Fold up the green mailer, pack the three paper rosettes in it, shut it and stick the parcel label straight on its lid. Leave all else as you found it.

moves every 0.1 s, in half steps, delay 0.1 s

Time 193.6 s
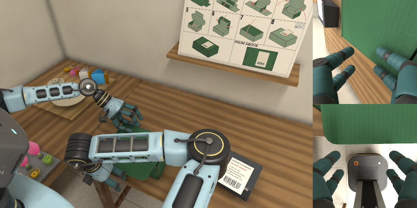C541 R456666349510597524591500459080t519452631i519548631m481548631r481453631e526608327 L473661405573565479435575511034t519526631i519475631m481474631r481524631e365617382

hold
R505502506 Lr500508501
R510506515 L501506502500498500500
R511506522 Lr500509502
R511506522
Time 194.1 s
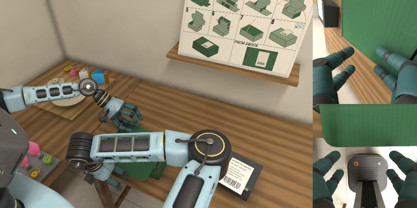C541 R457667351510597524591500459080t519452631i519548631m481548631r481453631e526608327 L473661405573565479435575511035t519526631i519475631m481474631r481524631e365617382

R509516516500498500500 L501506502498500501500
R506528513 L503506503493498501500
R506538513 L503506503485498505500r500510502
R507542515 L504506505480496504500
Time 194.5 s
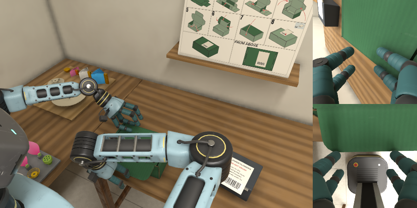C541 R458670353510597524592500460081t518452631i519549631m481548631r481453631e527609327 L473661405573565479435575509036t518527631i519475631m481474631r481524631e366617382

R508542519t500499500 L504506505473496505500
R512538524i500498501 L504506507468494506500t500505501r500511501
R513518528496500501500i500497501 L505506509462492508500t500503501
R515496532494500502500 L506506510460492508500t500502500i500501500m500502499r500507501
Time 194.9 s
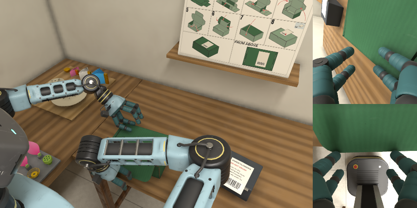C541 R459676356510597524592500460081t518452631i519550631m481548631r481453631e527612327 L474661407571564471432574496039t518530632i519475631m481474631r481523631e369618383

R516474537494500502500i500497500 L505506509457492508500t500495499i500507499m500507498r500498500
R518460540 L505504509457492505500t500491498i500512497m500512497r500493499
R518452543i500496500 L504504507459492504500t500490497i500513496m500512496r500493498
R518448543t501499500 L504502507461492504500t500493498i500506498m500505498r500499500
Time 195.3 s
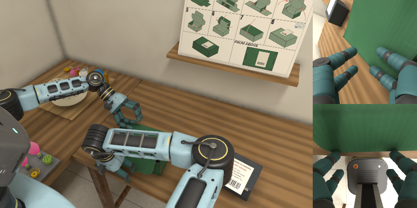C541 R462672362509598520592500460080t518452631i519548631m481548631r481453631e528611326 L474661409570559460430567476026t518524630i519482630m481482630r481514628e375620384

R518450540 L502502506469494503500t500503501i500491502m500491502r500516504
R518456540i500499500 L501502504476494502500r500521505
R516468534t501501500i500502500 L501500502484496500500r500523505
R515478530t501502500 Li500495501r500524504
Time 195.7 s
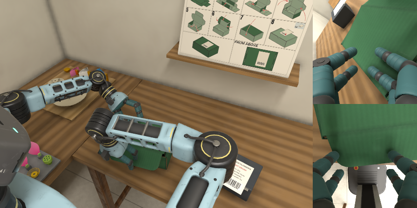C541 R465665369509598520592500460080t519450631i519546631m481548631r481453631e529608326 L475661410571553453430561463030t518525631i519478631m481478630r481513628e380622384

R510494518498500501500t500502500 Lr500525504
R504504507 L500504497498500501500r500526503
R500508500498500501500 Lr500527503
Lr500528503
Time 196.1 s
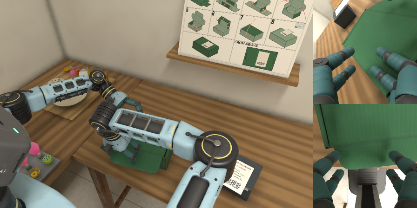C541 R466664372508598519592500460079t519452631i519548631m481548631r481453631e529607325 L475660410571552452430560461034t518526631i519475631m481475631r481518629e380622384

Lr500529503
Lr500530503
L497508497r500531503
Lr500532502
R500502494 Lr500533502
R503506485502496499500 Lr500534501
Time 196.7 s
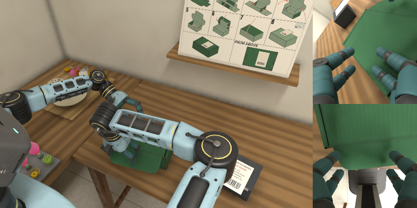C541 R466664372508598519592500460079t519452631i519548631m481548631r481453631e529608325 L475660410571552452430560461034t518526631i519475631m481475631r481520630e381622384

R502514472504490499500 Lr500536501
R505520459507484496500 Lr500537501
R506524458507482496500 L497504497r500538501
R505526466 L497494497r500539500
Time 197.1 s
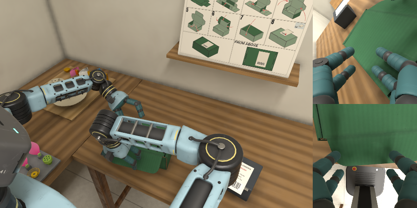C541 R467666367508597523594500466079t519452631i519548631m481548631r481453631e531608324 L475660410571552452430560461034t518526631i519475631m481475631r481521630e381622384

R503522479502492499500 L499490511507490502500
L501490538521476500500r500536499
L499498554536472499500r500531498
L493512553546482498500r500525498
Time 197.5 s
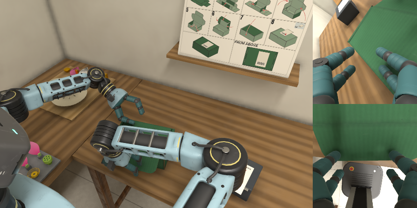C541 R467670364508597525595500470079t519452631i519548631m481548631r481453631e534610322 L475657413574555461433562460034t518526631i519475631m481475631r481536632e379620384

L490526535547496499500r500520498
L492536512543506500500r500517499
L496538498534508500500r500518500
L498532494526506499500r500520500
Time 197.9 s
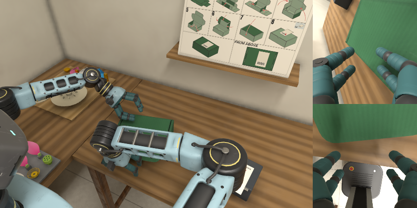C541 R467670363508597525595500470079t519452631i519548631m481548631r481453631e534610322 L474659418575562478434571475034t518526631i519475631m481475631r481529631e373617384

L499526496516504500500r500523501
hold
hold
Lr500528503
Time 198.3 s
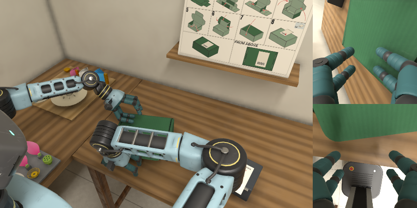C541 R467670364508597524595500470079t519452631i519548631m481548631r481453631e533610322 L473661417575564482433573484034t518526631i519475631m481475631r481523630e370617384

Lr500529503
hold
Lr500530502
Lr500531502
R503502503 Lr500532502
hold
Lr500533501
Lr500533501
R501502502
Lr500534501
hold
R501500502 L506518500502502499500r500535501
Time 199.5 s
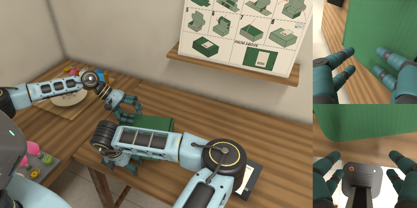C541 R467670364508597525595500470079t519452631i519548631m481548631r481453631e534610322 L473660417575564483433573484034t518526631i519475631m481475631r481523631e370617384

R501492502 L502514499511502498500
R501482502 L499512496524500498500r500535500
R501470502 L499512493534500497500r500535500
R500462500 L498510489536502499500
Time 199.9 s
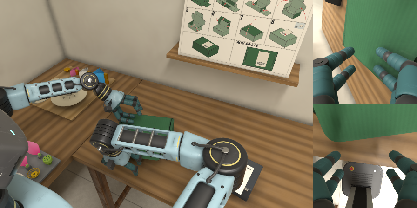C541 R467668364508597524595500470079t519452631i519548631m481548631r481453631e534609322 L473660417575565488434574491034t518526631i519475631m481475631r481524631e369616383

R493468495500504500500 L500510484527504498500r500535499
R485478489500510500500 L500510482513508500500
R477490485500514500500 L499510474503512500500
R474498482500516500500 L501510465498516501500
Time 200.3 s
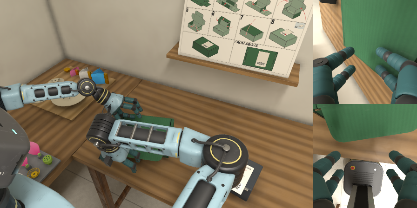C541 R466663363508597524594500467079t519452631i519548631m481548631r481453631e533607323 L473660415576565496435576504034t518526631i519475631m481475631r481528632e364614382

R477504483500514500500 L502512453498518501500r500530499
R483504486500512500500 L505512448498520501500
R489506491 L507512444496522501500r500528499
R496508495 L507512447496522501500
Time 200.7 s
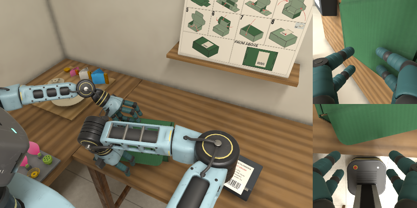C541 R462663361511597524592500460079t519452631i519548631m481548631r481453631e530606325 L473660408575566490435575512034t518526631i519475631m481475631r481529632e363615382

R502516499 L508512454496520501500r500527499
R502522499 L507512462496514501500r500526499
R502528499 L506512474496510501500r500525499
R502530499 Lr500525500
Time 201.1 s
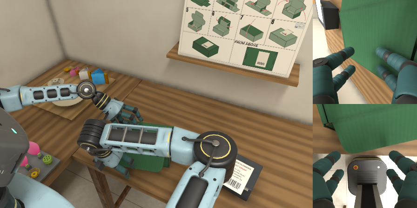C541 R462666360511597523591500459079t519452631i519548631m481548631r481453631e529608325 L474660401573566482436575518034t518526631i519475631m481475631r481529631e364615382

R502522499 Lr500524500
Lr500523500
hold
Lr500522501
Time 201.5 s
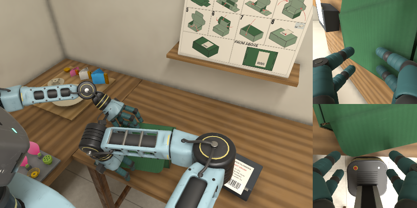C541 R462670360511597523591500459079t519452631i519548631m481548631r481453631e529609326 L474660401573566481437575519034t518526631i519475631m481475631r481529631e364615382

Lr500521501
R502500499
Lr500520501
hold
R502500496 Lr500519502
Lr500518502
Lr500518502
Lr500518502
Lr500518502
Lr500517502
hold
R507492499 Lr500517502
R518476503 Lr500516502
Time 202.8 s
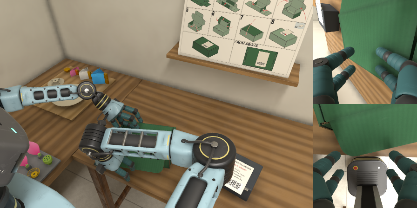C541 R462670360511597523591500459079t519452631i519548631m481548631r481453631e529609326 L474661401573566481436575518034t518526631i519475631m481475631r481527632e364615382

R537464513498496501500
R557456527493492504500
R572460541485484505500
R581468555480478507500 Lr500516501
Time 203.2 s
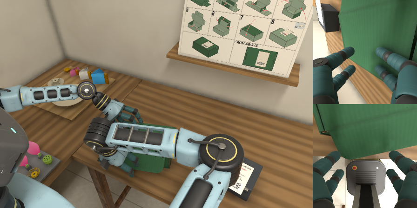C541 R467665362510597522592500461079t519452631i519548631m481548631r481453631e533608323 L474661401573566481436575518034t518526631i519475631m481475631r481527632e364615382

R585478562477474507500
R586484566475472508500 Lr500515501
R571496555480476507500
R544514533
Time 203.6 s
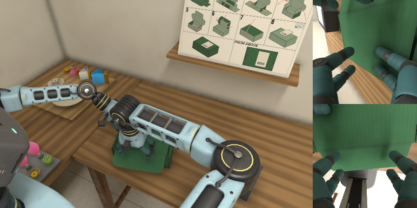C541 R480660372503599510597500474079t519452631i519548631m481548631r481453631e538607318 L474661400573566481436575518034t518526631i519475631m481475631r481527631e364615382

R519528513
R507532502
R502524499 L505498496r500514501
R502514499 L503482497
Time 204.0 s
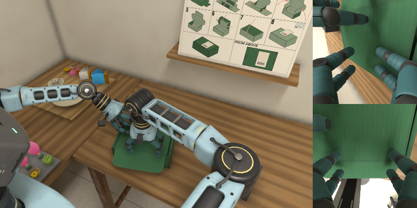C541 R486664376501600505598500480079t519452631i519548631m481548631r481453631e538610318 L474661400573566481436575518034t518525631i519475631m481475631r481527631e364615382

R500506497 L502470517492482499500
L495468552480448501500r500511501
L491480579469434503500r500500501
L488498584463448503500r500490499
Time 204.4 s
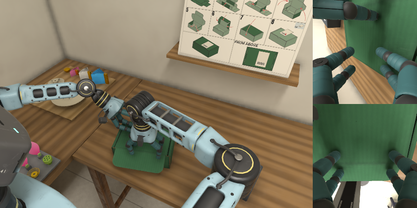C541 R486665376501600505598500480079t519452631i519548631m481548631r481453631e538610318 L474657403574566485435575508034t518526631i519475631m481475631r481538632e363614382

L489516564467470499500r500488499
Rt500499500 L494530536476486497500r500490498
L496534511486494499500r500494499
Rt499499500 L497528497497498500500
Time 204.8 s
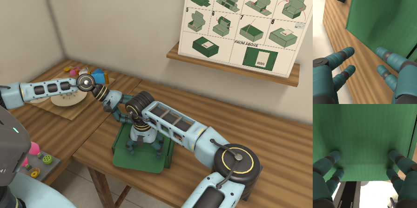C541 R486665376501600505598500480079t519452631i519548631m481548631r481453631e538610318 L472659415576564490436573478034t518526631i519475631m481475631r481529632e365615382

R500496497 L499516493
R500482497
R487478485507498499500
R464486457519500497500t501500500e509482489
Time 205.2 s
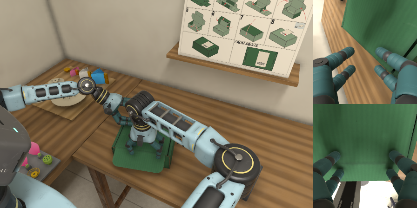C541 R486664376501600505598500480080t518452631i519548631m481548631r481453631e538610318 L472662415577564490436573476033t518524631i519475631m481475631r481525631e365616382

R444502435529500494500e511484488
R434516422532500494500e509496492 Lt500503501
R437526430526500496500e497502503
R450534445e492512509 Lt501504501e504500502
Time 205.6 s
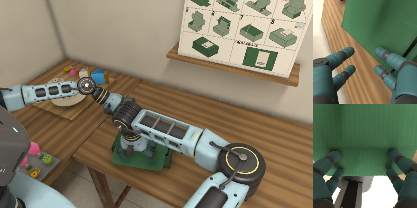C541 R478664368504598519598499480080t519452631i519548631m481548631r481453631e540607317 L472662415576564490436573476032t518523630i519475631m481475631r481525631e365616382

R467532465506500500500 L500504497
R486520480 Lt501505501
Lt500505501
R499502496
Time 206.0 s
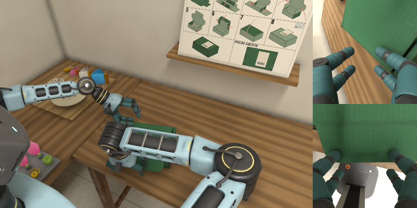C541 R471669361505597525598500480080t519452631i519548631m481548631r481453631e539609318 L472662415576564490436573476032t519524631i519475631m481475631r481525631e365616382

hold
Lt500506501
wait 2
R499498498 Lt500507501
hold
Lt500507502
hold
Lt500507502
Lt500508501
L502504496
R500502497
R500510497500498500500 L499504496
